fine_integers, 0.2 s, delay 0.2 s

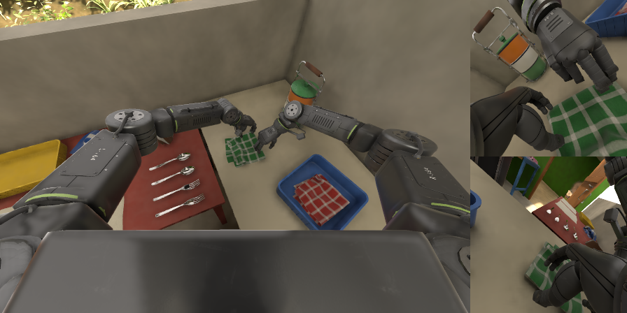R 495 -131 851, 0 1 -100, -32 95 1, 43, tips 13 11 105, 20 67 105, 5 67 105, -8 34 55, -18 32 50. L 578 -55 853, -1 1 -100, -53 85 1, 44, tips 13 -11 105, 20 -67 105, 5 -68 105, -8 -33 55, -18 -33 50. Base. Head 0 60. Camera 122 -1 1432, 50 0 -87, 0 -100 0
49454,-13059,85060,5141,-30965,-134,4346,1280,1138,10464,2014,6740,10547,538,6747,10515,-802,3418,5511,-1824,3247,5007,57822,-5459,85293,8648,-30163,-109,4449,1261,-1070,10467,1962,-6749,10494,487,-6808,10518,-792,-3320,5529,-1796,-3297,5002,0,0,0,0,10459

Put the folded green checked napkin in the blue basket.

49053,-11729,84440,5145,-30963,-150,4335,1296,1143,10471,2019,6713,10569,535,6765,10519,-804,3387,5493,-1811,3248,5018,59166,-8207,84295,5256,-30988,-10,4439,1288,-1133,10480,1977,-6801,10518,484,-6794,10514,-792,-3322,5541,-1781,-3231,4949,1,3,2,22,10456
